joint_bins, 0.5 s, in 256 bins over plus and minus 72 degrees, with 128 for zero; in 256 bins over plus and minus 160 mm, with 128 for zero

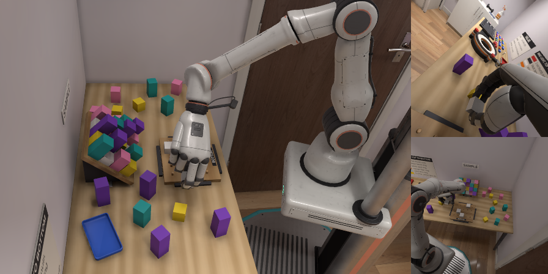R joints -8 12 119 30 68 -151, 486 207 93, 15 8 -98, -29 96 4, 30, tips 21 40 176, 34 91 178, 9 92 177, -14 60 80, -31 59 72. Torso joints 457. Base. Camera 381 932 892, 8 -75 -66, -97 -20 12

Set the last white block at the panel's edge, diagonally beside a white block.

143 138 120 117 142 110 28 128 128 128 128 128 128 128 128 128 128 128 128 128 128 128 128 128 128 128
